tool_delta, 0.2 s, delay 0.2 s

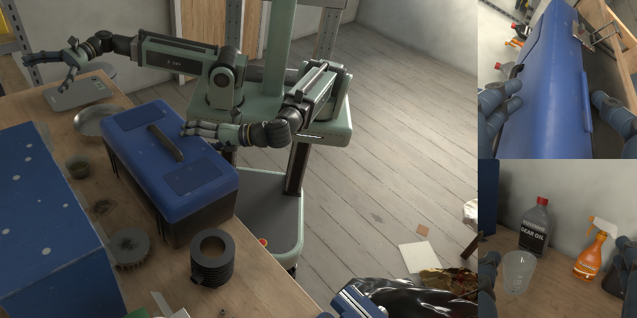R -567 629 1008, -55 7 -83, -80 -33 50, 126, tips 0 -75 146, 12 74 147, -12 74 147. L -87 671 783, -89 36 28, 44 83 35, 79, tips 0 48 145, 12 -48 146, -12 -48 147. Camera 1708, 4 69 72, 100 -6 0

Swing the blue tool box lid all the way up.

R500500500 L508475493499498500480t500489500i500510500m500510500
